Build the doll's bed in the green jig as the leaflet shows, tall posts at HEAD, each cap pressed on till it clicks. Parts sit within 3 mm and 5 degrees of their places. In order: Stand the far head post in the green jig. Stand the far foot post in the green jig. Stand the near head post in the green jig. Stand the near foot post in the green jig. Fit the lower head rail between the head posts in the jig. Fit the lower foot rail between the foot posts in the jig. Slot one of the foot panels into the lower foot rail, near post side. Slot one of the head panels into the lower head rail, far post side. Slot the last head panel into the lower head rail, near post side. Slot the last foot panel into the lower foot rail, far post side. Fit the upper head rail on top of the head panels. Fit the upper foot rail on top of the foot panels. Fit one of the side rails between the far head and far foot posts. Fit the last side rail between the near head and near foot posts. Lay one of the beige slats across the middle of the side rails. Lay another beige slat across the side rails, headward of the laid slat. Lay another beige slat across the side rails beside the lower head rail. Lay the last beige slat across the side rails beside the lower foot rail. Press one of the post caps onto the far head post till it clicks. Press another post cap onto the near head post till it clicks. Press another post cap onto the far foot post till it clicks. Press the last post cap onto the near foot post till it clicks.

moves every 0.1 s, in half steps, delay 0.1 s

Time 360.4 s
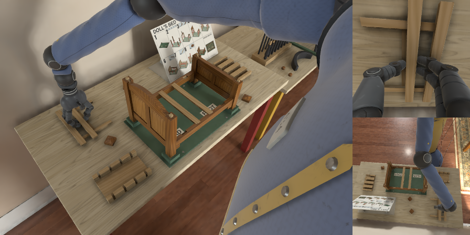C550 R390727436497600498427496432024t500476677i515522678m485522678e483578429

Rt500510496i500494498m500493497
Rt500518493i500487495m500486495
Rt500524490i500482493m500482493
Rt500523490
R501488496m500482493
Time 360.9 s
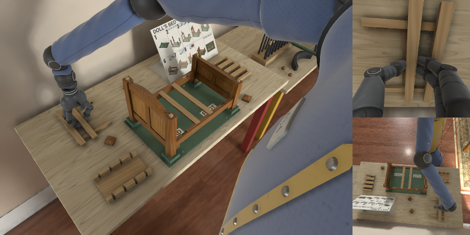C550 R390727436497600498427496432020t500478676i515521678m485521678e483578429

R501472496
R502448498
R502424498
R500404498
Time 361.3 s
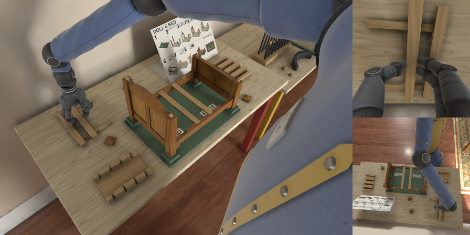C550 R390722435497600498427496432020t500478676i515521678m485521678e485575432

R501392496e514440526
R504388497498500500500e514436526
R506386499
R510388501
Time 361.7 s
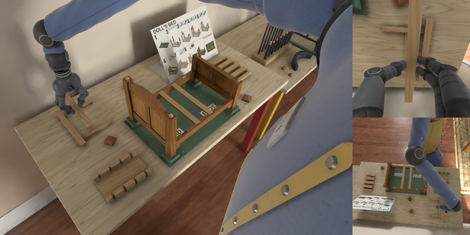C550 R391700435496600497427495432020t500478676i515521678m485521678e491561440

R514388500
R521388503498500498500e527444525
R529390506e533440524
R540394509498500500500e544446528
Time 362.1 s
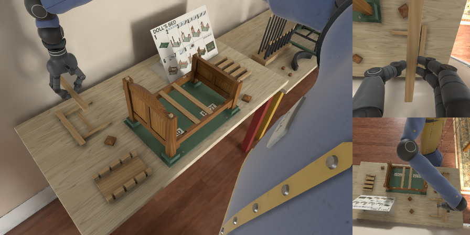C550 R393680436496600497427495432020t500478676i515521678m485521678e498548448

R552400513e557452533
R567416517498500500500e569462535
R582432522496500501500e582470538
R594452526
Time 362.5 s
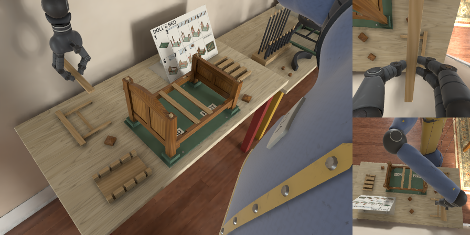C550 R404656440494600496427494432020t500478676i515521678m485521678e512536456

R604472527496500501500
R608486520
R609490514496500501500
R609490502e604500521
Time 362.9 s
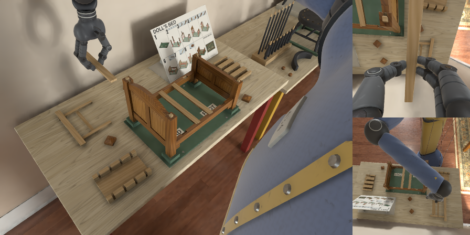C550 R426649446493600494427491432020t500478676i515521678m485521678e536533464

R612494491498500500500e605498516
R608496480e603506513
R607498472498500500500e600508507
R604502464e598508505
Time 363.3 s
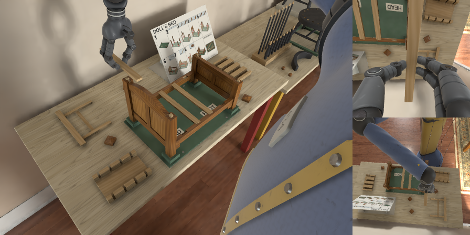C550 R450648446492599493427489432020t500478676i515521678m485521678e560533469

R601504454e591508502
R598516449498500500500e586514497
R592524448e580514494
R585544453
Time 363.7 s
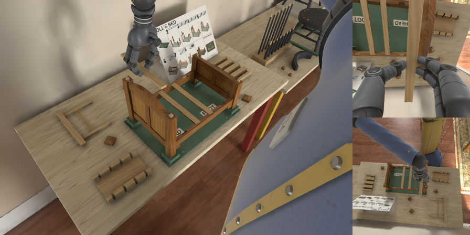C550 R472650437491599493427488432020t500478676i515521678m485521678e581535469

R571564460
R557582470
R538596479498498500500
R521602487e492526499
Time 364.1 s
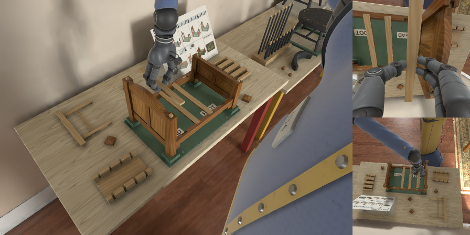C550 R487661429491599492427488432020t500478676i515521678m485521678e591539468

R509602493e476526501
R502594498
R502582498t500522491i500482493
R502566498
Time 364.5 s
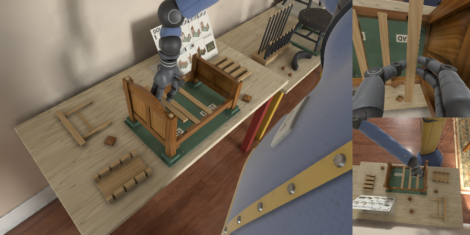C550 R491687428491599491428488432020t500478676i515521678m485521678e586546468

R502550498
R502534498
R500522498
R499514496
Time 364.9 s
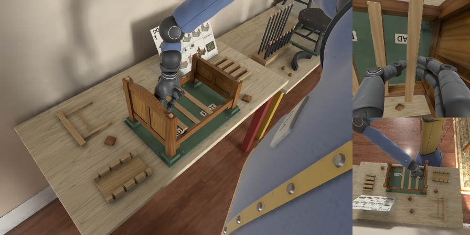C550 R491699428491599491428488432020t500478676i515521678m485521678e582551468

R499508496
R500502498
hold
hold
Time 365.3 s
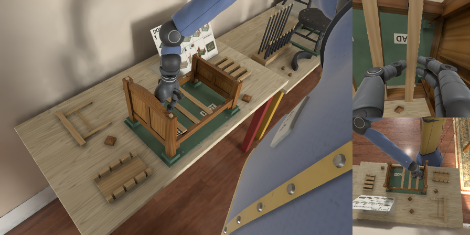C550 R491702427491599491428487432020t500478676i515521678m485521678e581552468

hold
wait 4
R499500496
R499504496
R499506496e492500501
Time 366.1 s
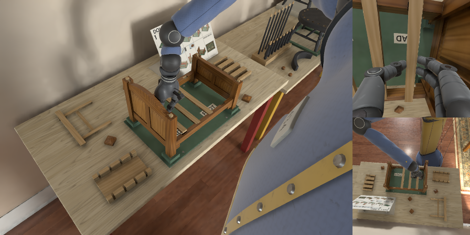C550 R490702427491599491428487432020t500478676i515521678m485521678e581552468

R502506498
R502506498
R502506498
R501506496
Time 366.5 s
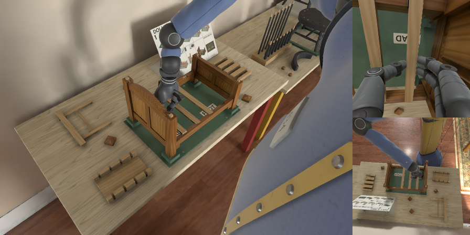C550 R491704427491599491428487432020t500478676i515521678m485521678e579552468

R501506496
R500506498
R502496498
R500494498
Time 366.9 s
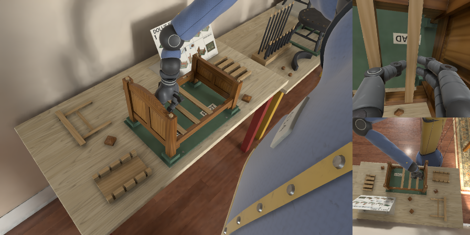C550 R491706427491599491428487432020t500478676i515521678m485521678e579553468

R500496498
hold
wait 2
Rt500520492
Rt500510497i500491497m500491497
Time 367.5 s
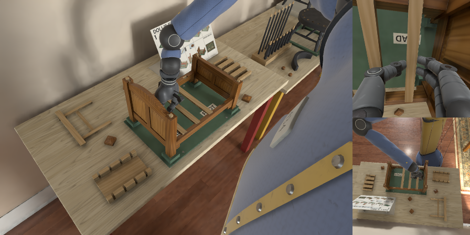C550 R491705427491599491428487432020t500478676i515521678m485521678e579553468

Rt500499500i500500501m500500501
Rt500499500i500502500m500502500
Rt500498500i500503500m500503500
Rt500497499i500504499m500504499
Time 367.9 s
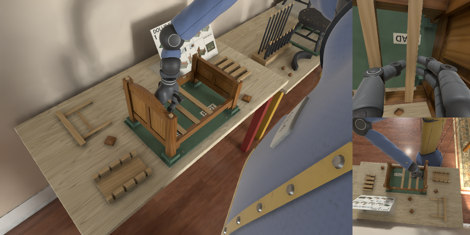C550 R491705427491599491428487432024t500476677i515522678m485522679e579553468

Rt500495500i500505500m500505500
Rm500504500
hold
R499482496
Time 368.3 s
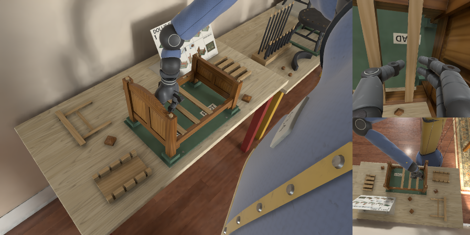C550 R491705427491599491428487432032t500472676i515527678m485526678e579553468

R499458496t500499500
R502428498t500498500i500502500m500502500
R504406497
R501392496
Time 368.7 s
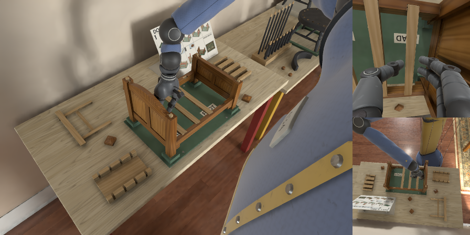C550 R491697427490599491428487432035t500470677i515528678m485528678e583550468

R501388496e532462498
R497388496500500498500e526462499
R494388497e520468497
R484390498
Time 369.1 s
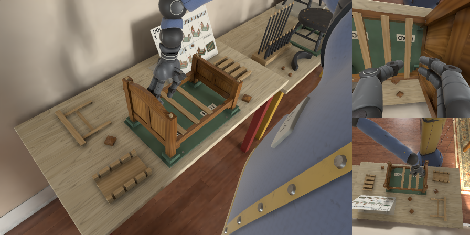C550 R491677427490599492428487432038t500469677i515529678m485530678e591542468

R469392498501500496500
R447408497
R423428496501500496500
R405454498501500496500e402482509
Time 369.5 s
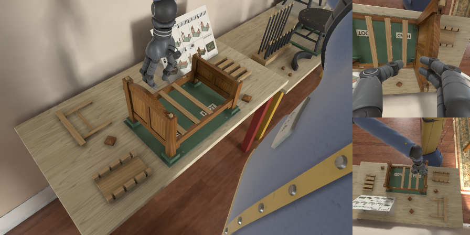C550 R484652427491599492428488432038t500469677i515530678m485530678e589537468

R395478498503500496500e386484507
R391494498e385492501
R393504496502500498500e386498495
R395508496e392498490
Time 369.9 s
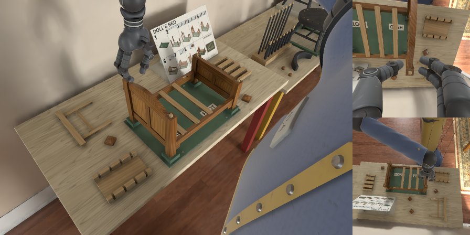C550 R462646428494600494427491432038t500469677i515530678m485530678e565533469

R393508496502500500500
R393508498
R393512496504500501500
R393514496
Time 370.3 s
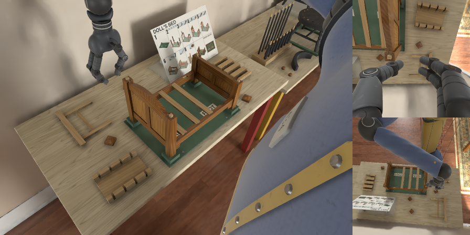C550 R438649427496600494427493432038t500469677i515530678m485530678e540533465

R395514496e399508469
R395516498e403508466
R395516498e402514460
R397526497e403522454
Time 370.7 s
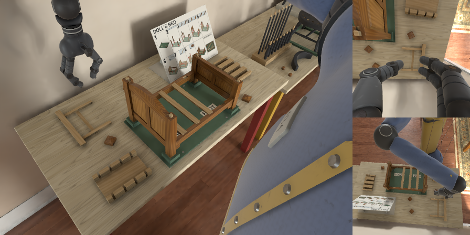C550 R414653427496600495427494432038t500469677i515530678m485530678e518535458

R399536497502500502500
R411554498
R423568496
R439582498502500502500
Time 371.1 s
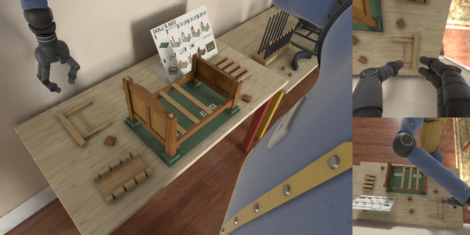C550 R392662426497600495427494432038t500469677i515530678m485530678e497540447

R456594500e437560452
R474602499e452562458
R488606500502500502500
R498608500
